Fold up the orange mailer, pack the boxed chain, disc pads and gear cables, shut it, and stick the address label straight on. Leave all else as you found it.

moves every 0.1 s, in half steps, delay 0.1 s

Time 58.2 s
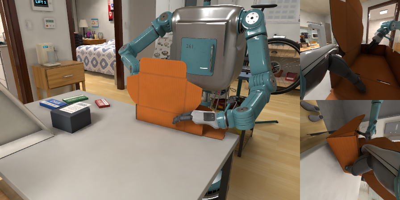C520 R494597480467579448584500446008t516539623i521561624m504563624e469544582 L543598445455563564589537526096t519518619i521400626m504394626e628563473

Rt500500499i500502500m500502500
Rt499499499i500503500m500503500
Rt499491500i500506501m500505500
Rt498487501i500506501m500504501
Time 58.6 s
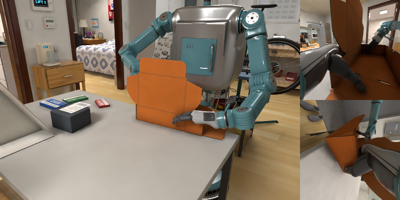C520 R495597479467579448584500446016t516535623i521565624m504566624e469544582 L543598445456563564589537526096t519518619i521400626m504394626e628562473

Rt499488501i500504501m500502501
Rt500494501i500500501 Li500510502
R502502498500496500500i500500501
R507504497500488500500 L503520505
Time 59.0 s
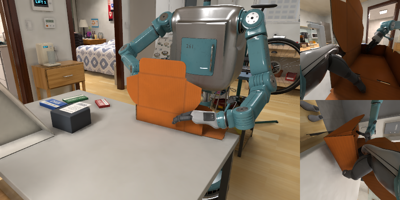C520 R495597479467579448585500447029t515524624i521569625m504569625e469544582 L543598446456563564589537526096t519518619i521400626m504394626e628562472

R506506493500486500500
R499506485
R492502480500496500500 L503520507
R490500480
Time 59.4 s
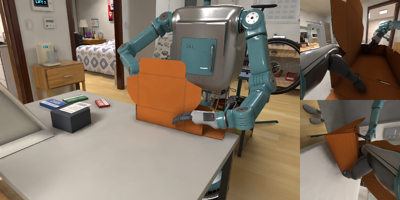C520 R495598477471579445588500453029t515524624i521569626m504568625e467542579 L543598445456563564590536526096t519518619i521401626m504394626e628562472

R490500481t500504500i500495500m500496500 Li500509501
R489500492t500505500
R492500500t500505500m500496500
R496500501t500506499i500495499m500499500 Lt484496500i501510502
